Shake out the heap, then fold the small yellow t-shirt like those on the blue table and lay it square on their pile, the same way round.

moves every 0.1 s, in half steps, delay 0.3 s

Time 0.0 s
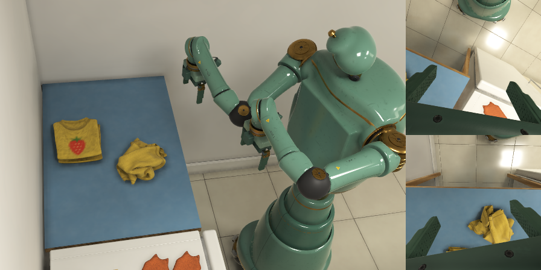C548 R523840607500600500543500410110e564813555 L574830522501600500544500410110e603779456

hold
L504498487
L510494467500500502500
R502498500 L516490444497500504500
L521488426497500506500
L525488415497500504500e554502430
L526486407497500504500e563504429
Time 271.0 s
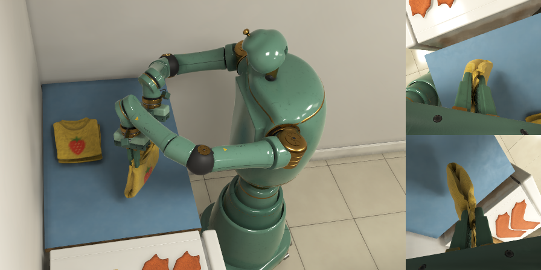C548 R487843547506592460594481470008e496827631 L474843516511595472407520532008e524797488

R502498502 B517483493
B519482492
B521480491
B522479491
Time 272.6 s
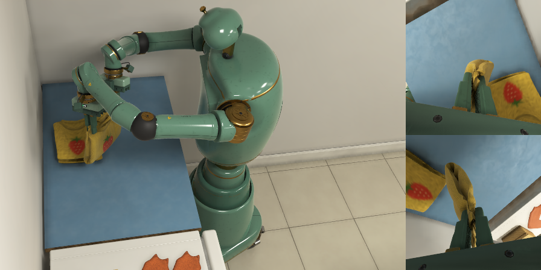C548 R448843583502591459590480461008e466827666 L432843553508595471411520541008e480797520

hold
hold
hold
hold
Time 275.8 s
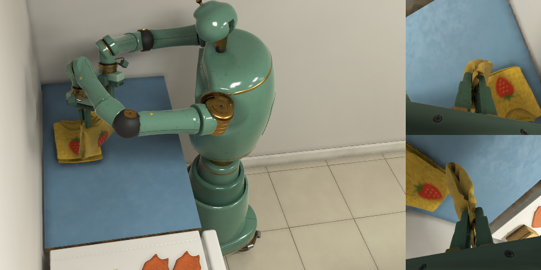C548 R444844586503591460590480461008e473825665 L428843557508595471411519541008e468794515

R509498461498492500500 L520498455500490500500 B501500477
R507500461500492500500 L516500456500492500500 B500500477
R508498465500492502500 L517498460498492500500 B500500478
R510496467500492502500 L518498463498492500500 B501500479
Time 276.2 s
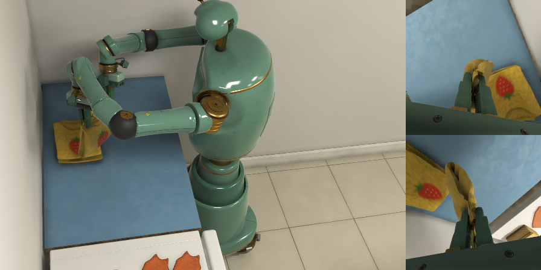C548 R444843586503591459590480461008e477824664 L428843557508596471411520541008e466793513

R507498469500494500500 L516500464500492500500 B501499480
R505500470500494500500 L512500466500492498500 B500499482
R507498473500494500500 L513498470500494500500 B500500484
R508498477500494500500 L513498474500494500500 B500500486
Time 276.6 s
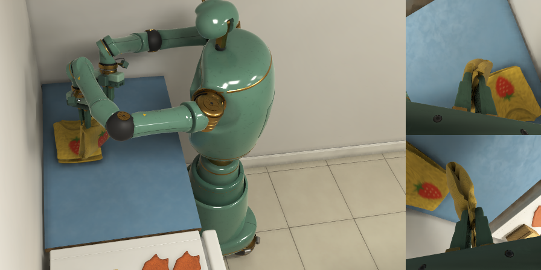C548 R444843586502591459590481461008e481823662 L428843557507595471411520542008e464793512

R506498479 L510500475 B500500487
R505500483500496500500 L507500481498496500500 B500500489
R504498489 L507498485 B500500492
R504498490 L506498489500498500500 B500500494
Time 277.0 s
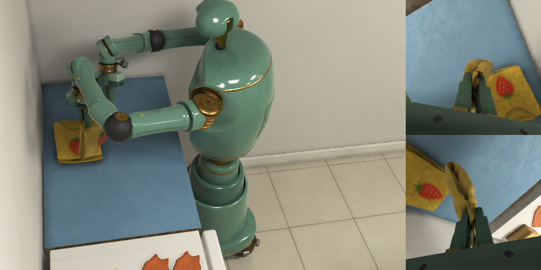C548 R444844586502591459590480461008e483822661 L428844557508596471411520541008e462793511

L505498493 B500500496
hold
R500498500
hold
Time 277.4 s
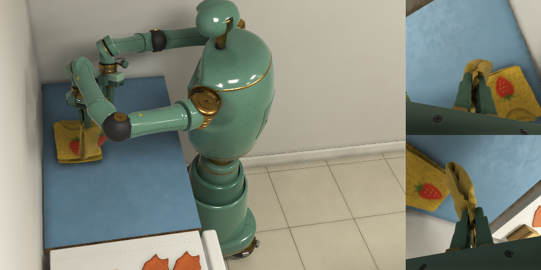C548 R444843586502591459590480460008e484821660 L428844557508595471411520542008e462793511

hold
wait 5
R497500495496508497500 L490500500496508497500
R491500492492514497500 L475500502493516495500
R488500490490520496500 L463500504491520494500e482492533
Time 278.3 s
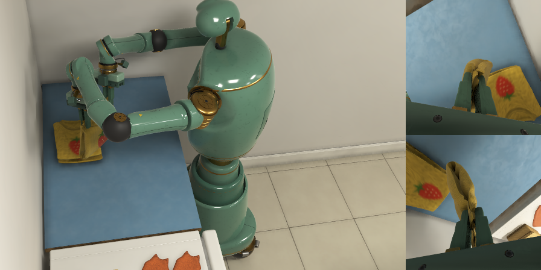C548 R444843586502591459590480460008e484821660 L428844557508595471411520542008e462793511

R484500487489524496500 L459498503489524496500e481488539
R483498483489526496500 L457498505487528496500e483490542
R483498481489526496500 L455498504487530496500e483492542
R483500481488526498500 L457498505488528498500
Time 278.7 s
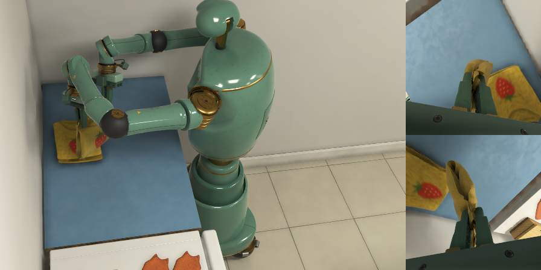C548 R441844585500589455584476452008e485823660 L422844558508594465417525550008e459792518

R485502481488526500500 L460500507488528500500
R487502482490528500500 L462502508490530500500e489506527
R487504480492530501500 L464504508492532501500
R488508478491530503500 L466508508491532503500
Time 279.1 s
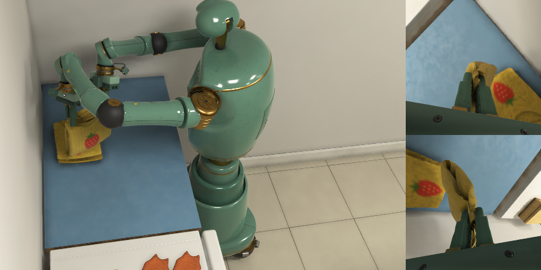C548 R437844581493585448573469439008e485825660 L413844559502590456430533563008e455792526

R488512476491532503500 L468512509491532505500
R488512476493530503500e503506496 L470512511493532505500
R488512478495528503500e500494500 L474512510495530505500
R491508480495524503500e500494500 L479510507495524503500
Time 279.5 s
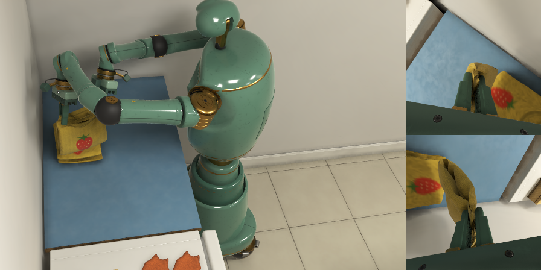C548 R434845576480581445559466427008e486828659 L405845561491587451445537575008e453796530

R494506485495518503500 L485508506495518503500
R497502491
hold
L500498500
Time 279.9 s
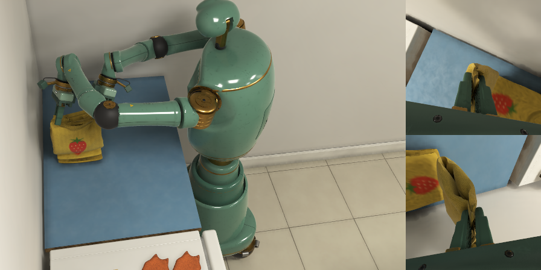C548 R432848572468579447545463419008e486828658 L400848563480584450460539583008e452801530

R502500500500502500500
hold
R502498500
hold
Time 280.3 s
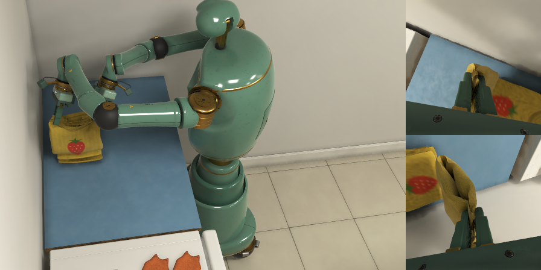C548 R431848571467578447543463418008e486828658 L399848563478584450462539584008e452801530

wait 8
R504508501 L502508498
R506518499 L505518497500502500500
R507526497 L507526497
R507528497 L507530497
R506526499 L505528497
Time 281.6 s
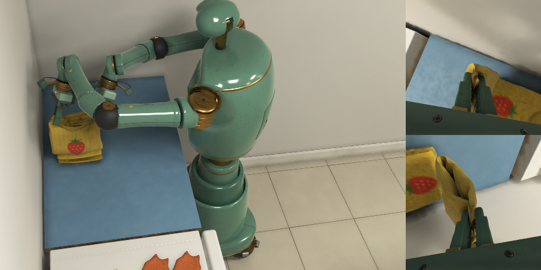C548 R431850571467578448543463418008e486829658 L399849563478584450462539584008e452802530

R506524501 L504526499
R503520507 L501520506
R498516514502500498500 L498518514502500498500
R494514525 L494514523
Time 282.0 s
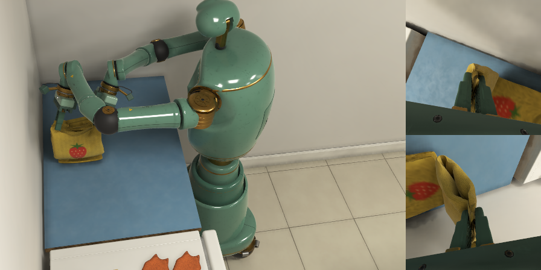C548 R432855571466578448543463418008e487833658 L400856562478584450462539584008e452806529

R492512533500500498500 L493512531
R494512537 L492512537500502500500
R493514539500500498500 L491514539500502498500
R491518539 L491518539
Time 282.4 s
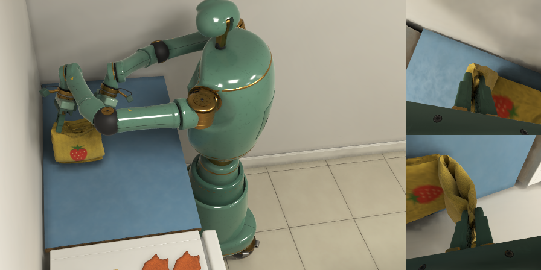C548 R432859574467579448543464417008e488835662 L400859566479585451462539584008e451808533

R489522539502502498500 L489522541502502500500
R491524543504502499500 L489524543504502501500
R490526545504502499500 L490526545504502501500
R490526545504502499500 L490526545504502501500
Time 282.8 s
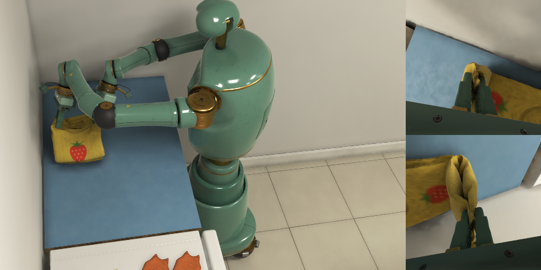C548 R430863582468579448543463417008e489838668 L398863574480585451463539584008e450811542

R491526543504502499500 L491528543504502501500
R492522537504502501500 L490522537504502501500
R493518531504502501500 L493518529504502501500
R497510518 L495508517504502503500
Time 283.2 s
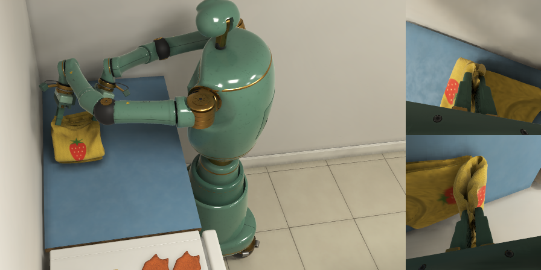C548 R427868592468581451541465416008e490840673 L395869583480586454464537586008e449815551

L499504506
hold
hold
hold
